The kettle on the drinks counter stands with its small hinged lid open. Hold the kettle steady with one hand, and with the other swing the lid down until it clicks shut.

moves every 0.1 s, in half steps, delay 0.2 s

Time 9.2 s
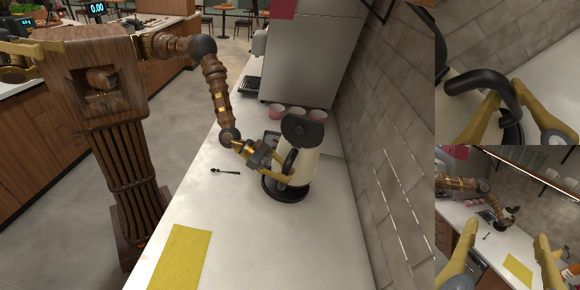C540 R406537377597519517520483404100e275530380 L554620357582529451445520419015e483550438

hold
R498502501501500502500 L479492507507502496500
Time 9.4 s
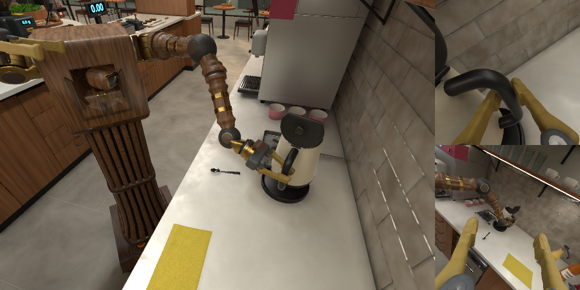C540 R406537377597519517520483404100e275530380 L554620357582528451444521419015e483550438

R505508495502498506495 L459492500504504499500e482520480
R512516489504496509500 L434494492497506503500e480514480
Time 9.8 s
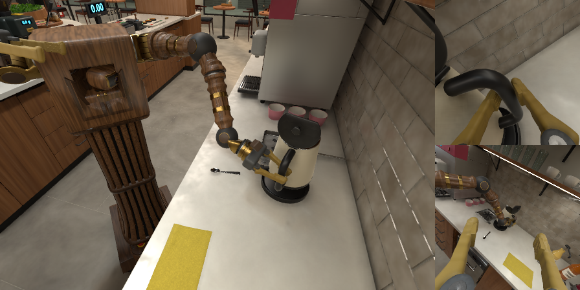C540 R408538375596522518522485404095e277530379 L548620356580529448442517420015e483548438

R526530475506494515496 L398496483493512504500e476516471
R532536471508494514500 L395496486499514502500e471512466
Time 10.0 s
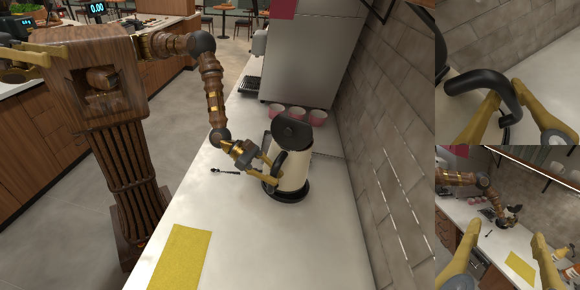C540 R411541372594526521524488404088e280529377 L538620353576528442438508422015e482547438

R534538471508494514495 L393494487504514499500e466508465
R536538470510494514500 L392494489507514496500e466510463
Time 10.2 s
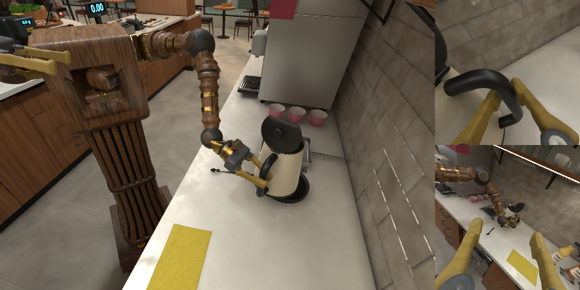C540 R414545369593530523527492404084e284529374 L529620351573529438435504424015e481545437

R536540472509494512496 L392494489507514494500e458510459
R536542472509496512500 L392494491507516494500e459510461
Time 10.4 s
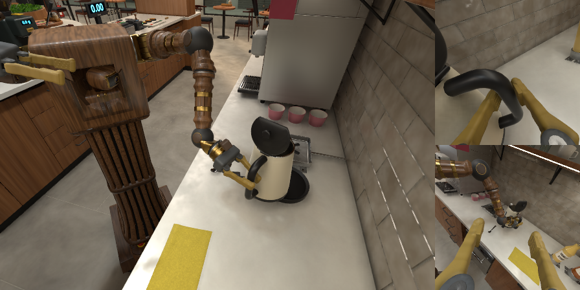C540 R417547367591532526529495404082e289530371 L522620350571529436432504426015e479544436

R537542474509496510495 L392494491507516494500e459512461
R539542473508496508500 L390492491509516494500e459514461
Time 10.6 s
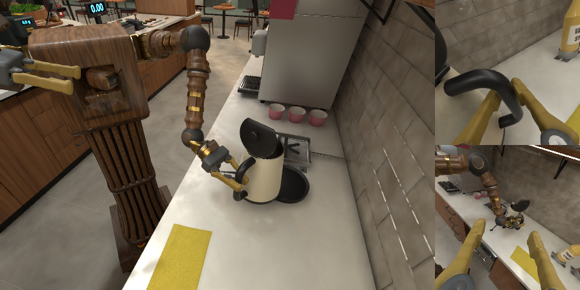C540 R421552363589536529531500405074e294530369 L511620348567529432428503430015e476542434

R540542477508496508496 L390494491509516494500e454512460
R540544477508498506500 L390494491507516494500e450512459
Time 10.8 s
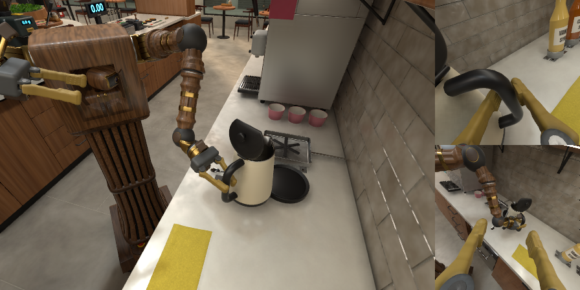C540 R424555361588537531532502405073e299532366 L504620347565529430426504433015e474541433

R538542478508498506495 L390494491506516492500e450516459
R538542480507498504500 L390492491506516492500e448518460
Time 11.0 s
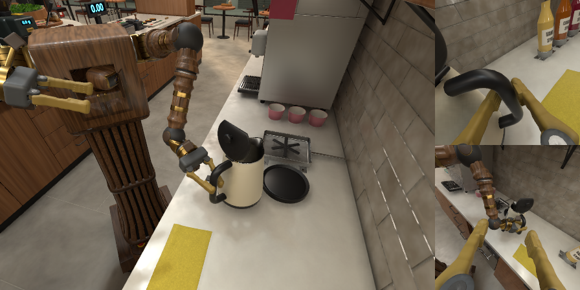C540 R428559358586538533533506406069e304533364 L495620346562529427423504436015e471540431

R541542481509498502496 L391492493506516492500e449516464
R541544483508498500500 L393492493507516494500e450518466
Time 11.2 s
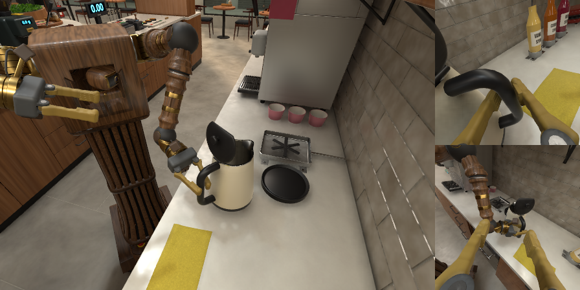C540 R432563356585539535534509406064e309535362 L485620344558529424420504440015e467540428

R541546483508498500495 L395496492507516494500e450522466
R541546483508498498500 L405508494506514492500e451534463
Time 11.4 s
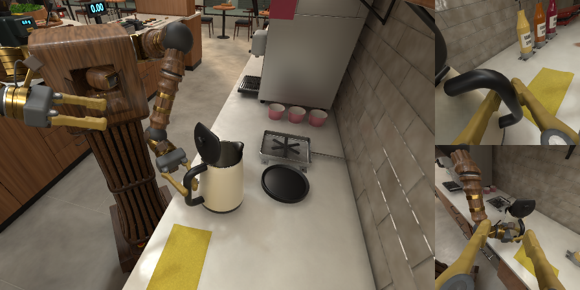C540 R436567354585538537535512407060e314539361 L476620343555529422417503444015e463539426

R542544485508498498500 L418522496506512492500e457546464
R542546487507498496500 L447536501e469558467
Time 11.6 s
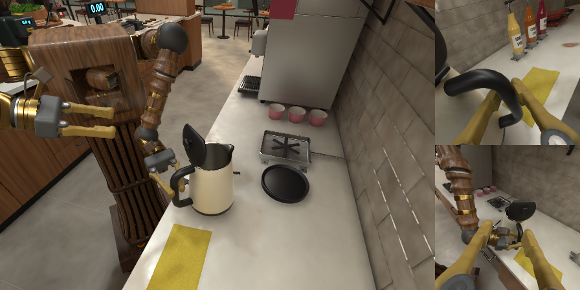C540 R440571352585537538536514408055e319542359 L467621342551530419415503447015e460540424

R541546489507498496500 L472540503e478562473
R541546491507500494500 L491536506e484558477
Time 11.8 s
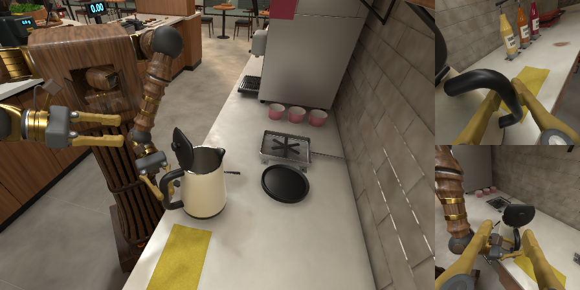C540 R445577350585535541537516409055e324546358 L461625341549530418414503450015e457543422

R541544491509500494497 L498524509e490546484
R538540494506500492500 L498510509504500493500e491534488
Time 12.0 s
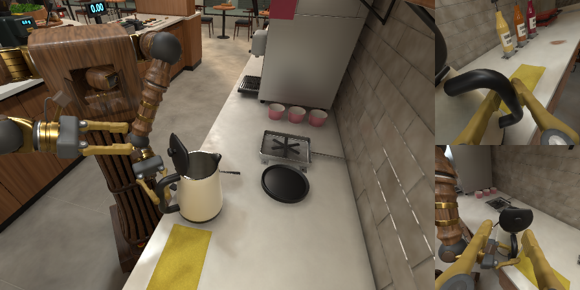C540 R449581348585532542538518409055e328551357 L460629341549530418413503450015e457547421

R534538495506500492500 Le491526490
R529532499504500493500 Le492520492
